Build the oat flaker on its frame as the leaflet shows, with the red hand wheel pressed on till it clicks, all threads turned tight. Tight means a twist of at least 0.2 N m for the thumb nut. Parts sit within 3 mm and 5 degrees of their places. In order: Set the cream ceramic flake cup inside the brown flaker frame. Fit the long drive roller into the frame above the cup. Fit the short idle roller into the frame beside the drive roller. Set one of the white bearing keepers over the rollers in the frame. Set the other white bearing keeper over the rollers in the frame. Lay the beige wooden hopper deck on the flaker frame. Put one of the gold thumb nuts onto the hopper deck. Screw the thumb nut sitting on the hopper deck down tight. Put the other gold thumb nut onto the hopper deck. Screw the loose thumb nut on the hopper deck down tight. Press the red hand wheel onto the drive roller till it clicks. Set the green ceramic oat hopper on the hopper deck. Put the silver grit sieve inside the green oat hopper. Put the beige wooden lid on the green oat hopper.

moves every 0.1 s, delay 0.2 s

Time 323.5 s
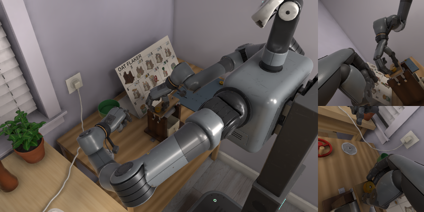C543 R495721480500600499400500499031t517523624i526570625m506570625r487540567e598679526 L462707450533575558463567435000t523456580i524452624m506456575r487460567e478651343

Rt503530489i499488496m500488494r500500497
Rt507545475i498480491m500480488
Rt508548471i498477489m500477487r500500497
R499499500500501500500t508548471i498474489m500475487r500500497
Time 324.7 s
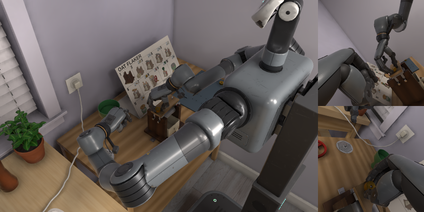C543 R495722480501600500401501513016t516531623i525563624m506564624r487541558e596682524 L462707449533575558463567435000t523456580i524452624m506456575r487460567e478651343

R499500501500506501500t508542477m500478489r500501499
R499500501500507500500i498479491r500501499
R499499501500507500500t507541478
R499500501500507500500
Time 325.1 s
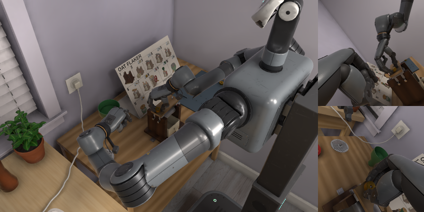C543 R495722480500600499403500522017t516531623i525563624m506564624r487542557e596684522 L462707449533575558463567435000t523456580i524452624m506456575r487460567e478651343

R499500501500507500500
R499499501500506500500
R499499501500506500500
R499500501501507500500
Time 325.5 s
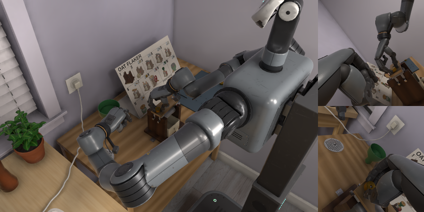C543 R495722480501600499405501532017t516531623i525563624m506564624r486543557e595685520 L462707449533575558463567435000t523456580i524452624m506456575r487460567e478651343

R499500501501507500500
R499499501500507500500
R499500501500507500500e496501498
R499500501500505500500
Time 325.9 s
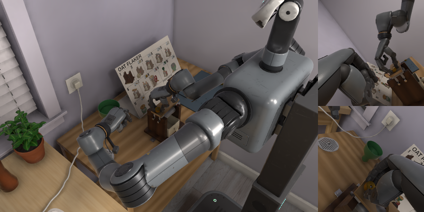C543 R495722480501600500409501541017t516531623i525563624m506564624r486543557e593687518 L462707449533575558463567435000t523456580i524452624m506456575r487460567e478651343

hold
hold
Rt506533486i499484495m500484493
Rt502512497i500495499m500494498
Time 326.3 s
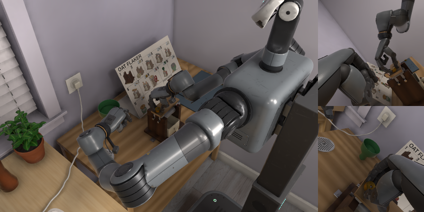C543 R495722480501600500411501546017t516531623i525563624m506564624r486543557e592687518 L462707449533575558463567435000t523456580i524452624m506456575r487460567e478651343

Rt500499500i500501500m500501500
R499500500t499499500
Rt499499500i500502500m500502500
Rt500499499i500502500m500502500
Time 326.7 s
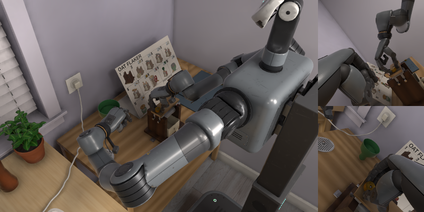C543 R495722480501600500411501546021t516527624i525565624m506565624r486543557e592687518 L462707450533575558463567435000t523456580i524452624m506456575r487460567e478651343

Rt500495499i501506500m500506500r500499502
Rt501493499i501506500m500507500r500499505
Rt501495500i500504500m500504500r500499505
Rt501498501r500499506
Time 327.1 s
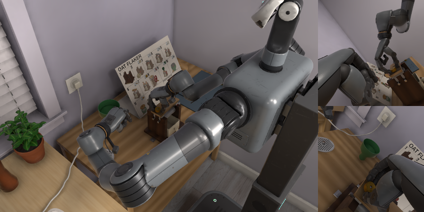C543 R494722480501600500411501546031t516523623i526570624m506571625r487542559e592687518 L462707450533575558463567435000t523456580i524452624m506456575r487460567e478651343

Rt500501501m500499500r500499505
Rr500499504
hold
Rr500500501
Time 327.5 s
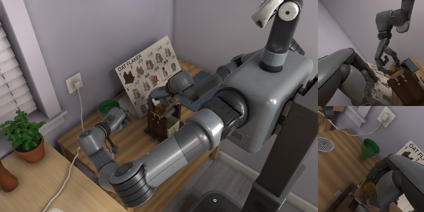C543 R494722480501600500411501546033t517522624i526571624m506572625r487540566e592687518 L462707450533575558463567435000t523456580i524452624m506456575r487460567e478651343

hold
Rt500501500i500501500
Ri500499500m500499500
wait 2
R500500500500497500500
R501500500500481500500
R501500501500464500500
R502500502500456500500
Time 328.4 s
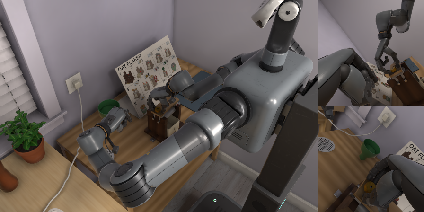C543 R494722479501600500409501541031t517523624i526570624m506571624r487540566e594686520 L462707449533575558463567435000t523456580i524452624m506456575r487460567e478651343

R502499502500455500500
R501499501500455500500e500462524
R500499500499454500500
R499500501499454500500
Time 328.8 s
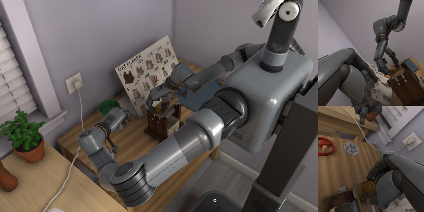C543 R495722480501600501402501479031t517523624i526570624m506571624r487540566e597672530 L462707450533575558463567435000t523456580i524452624m506456575r487460567e478651343

R499499501499458500500
R500498501499473500500
hold
hold
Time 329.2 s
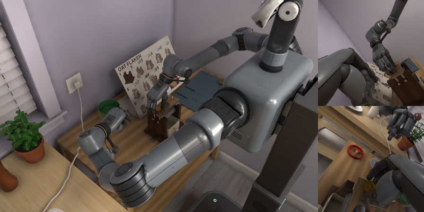C543 R495722480501600500434500425031t517523624i526570624m506571624r487540566e590660534 L462707450533575558463567435000t523456580i524452624m506456575r487460567e478651343

R501500500500500500500t500503500i500498500m500497500
Rt500506500i500496500m500495500
Rm500495500
Rt500505500i500496500m500495500
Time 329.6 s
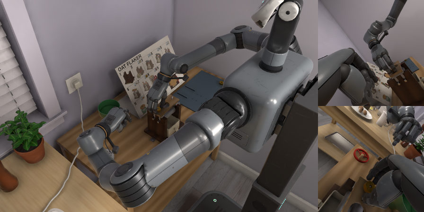C543 R495722480500600500437500423028t517524624i526569624m506569625r487540566e590660534 L462707450533575558463567435000t523456580i524452624m506456575r487460567e478651343

Rt500500499i500496500m500499500
Rt501509497i500497499m500496498
Rt503529489i499488496m500487494r500500498
Rt506544478i498479492m500479490r500500497
R500499500500502500500t506546475i498477491m500477489
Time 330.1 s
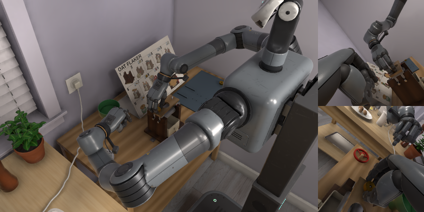C543 R495722480500600500437500423020t517529623i525566624m506565624r487540566e590660534 L462707450533575558463567435000t523456580i524452624m506456575r487460567e478651343

R500499499500513500500t505538481i498480493m500481491r500500497
R499499498500526500500t504532486i499484494m500484493r500500497
R499499499500532500500t505528488i499486495m500486494
R499499499500532501500t506528489i499487496r500500497
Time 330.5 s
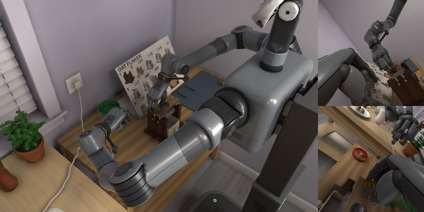C543 R495722480501600500427501432017t515531623i525564624m506564624r487540562e593662534 L462707450533575558463567435000t523456580i524452624m506456575r487460567e478651343

R499500499500532501500t506527489i499488496m500487494
R499499499500533500500t505526490m500487495r500501497
R498499499500533500500t504523491i499489496m500489495
R498500499500532500500t504522492i499490497r500501498
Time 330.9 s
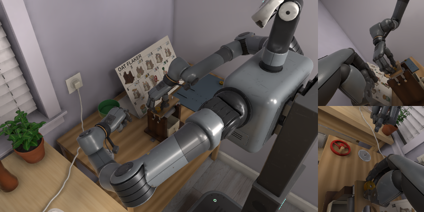C543 R495722480501600500403501474017t516531623i525565624m506564624r487541559e597672530 L462707450533575558463567435000t523456580i524452624m506456575r487460567e478651343

R499499499500532500500m500489496r500501499
R499499500500531500500t505527490i499489496m500488495r500501499
R498499500501519500500t506528489i499487496m500487494
R499499500501507500500t506529489m500486494
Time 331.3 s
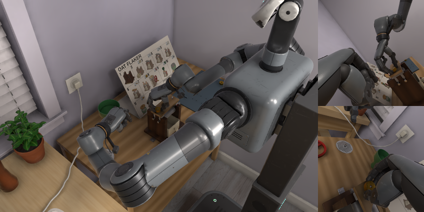C543 R495722480501600499403501522018t516530623i525564624m506564624r487542557e595682523 L462707450533575558463567435000t523456580i524452624m506456575r487460567e478651343

R499499500t506530488
hold
Rt505522492i499491497m500490496
Rt502508498i500497499m500496499
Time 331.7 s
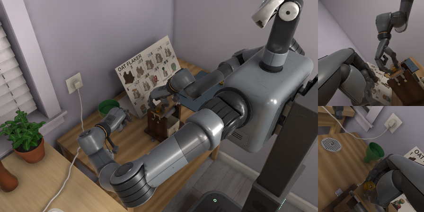C543 R495722480500600500406501534017t515530623i525564624m506564624r486542557e594683522 L462707450533575558463567435000t523456580i524452624m506456575r487460567e478651343

Rt500499500i500501500m500501500
Rt500499500i500501500m500501500
Rt500499500i500502500m500502500
Rt501499500i500503500m500502500
Rt501496500i500505500m500505500r500499502
Rt501496500i500503500m500504500r500499505
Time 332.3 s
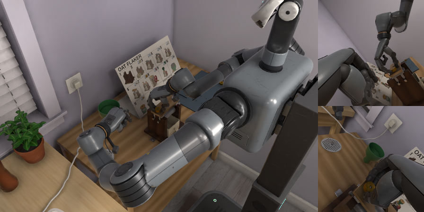C543 R495722480500600500406501534024t515526623i525567624m506567624r486542557e594683522 L462707450533575558463567435000t523456580i524452624m506456575r487460567e478651343

Rt501497500r500499505
Ri500501500r500499506
Rt501500500r500499505
Rr500499504
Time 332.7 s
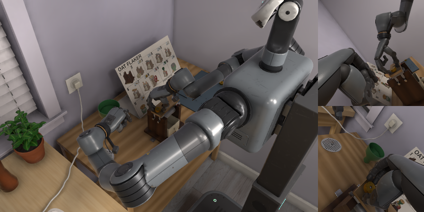C543 R495722480501600500406501534031t516523623i526570624m506570624r487541562e593683522 L462707450533575558463567435000t523456580i524452624m506456575r487460567e478651343

R501500500500497500500
R501500501500481500500r500500501
R501500501500466500500
R501499502500474500500
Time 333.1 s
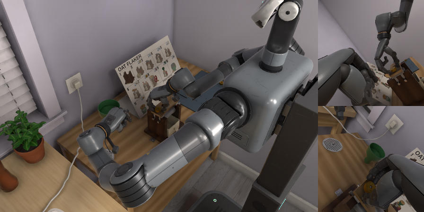C543 R495722480501600500402501522031t517523623i526570624m506570624r487540566e595681524 L462707449533574558463567435000t523456580i524452624m506456575r487460567e478651343

R500499501
L500500500
Rt500502500i500499500m500498500
Rt500508500i499493500m500492500 L500500499
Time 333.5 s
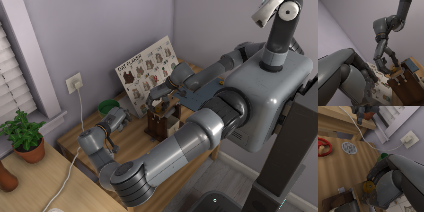C543 R495722480501600500400501499031t517523623i526570624m506570624r487540566e597677527 L462707450533575558463567435000t523456580i524452624m506456575r487460567e478651343

Rt500511500i499490500m500490500
Rt500504499i500499500m500498499
Rt502520493i500494498m500492496r500500498
Rt505538481i499484493m500483490r500500497
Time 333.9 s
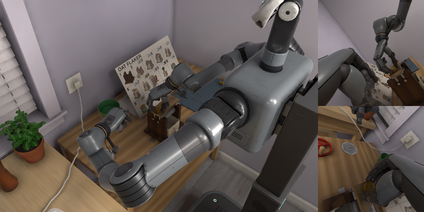C543 R495721480501600500400501499021t517528624i525565625m506565625r487540566e597677527 L462707450533575558463567435000t523456580i524452624m506456575r487460567e478651343

Rt507547472i498477490m500477487
R499499500500502501500t507545473m500477488r500500497
R498499500500505500500t508546473i498476490m500475488r500500497
R498499500500507500500
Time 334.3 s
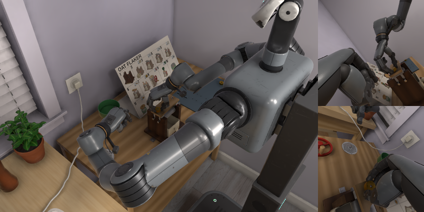C543 R495722480501600500400501501016t515531622i525564623m506565623r487540563e597678527 L462707450533575558463567435000t523456580i524452624m506456575r487460567e478651343

R498499500500507500500m500475487r500500497
R498499501500507500500
R499499501500507500500t511547472r500501497
R499499501500507500500
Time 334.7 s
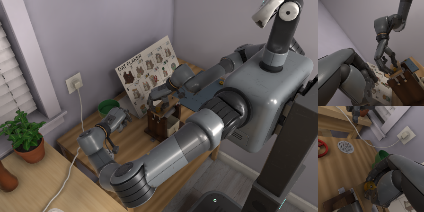C543 R495722480501600500401501510016t514531622i525563623m506565624r487540559e596680525 L462707449533575558463567435000t523456580i524452624m506456575r487460567e478651343

R499499501500507500500
R499499501500507501500r500501499
R499499501500507501500e497501498 L500500501
R499499501500507500500
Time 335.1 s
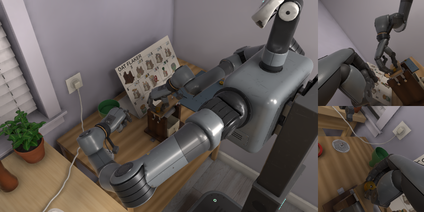C543 R495722480501600499402501520016t514531622i525563623m506565624r487541557e596682524 L462707449533575558463567435000t523456580i524452624m506456575r487460567e478651343

R499499501501507500500
R499499501500507500500t512547471r500501499
R499499501500506500500
R499499501500506500500
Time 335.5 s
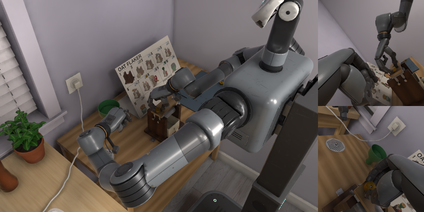C543 R495722480501600500405501530016t514531622i525563623m506565624r487542557e594683522 L462707450533575558463567435000t523456580i524452624m506456575r487460567e478651343

R499500501500507500500
R499500501500507500500
R499499501500507500500
R499499501500507500500
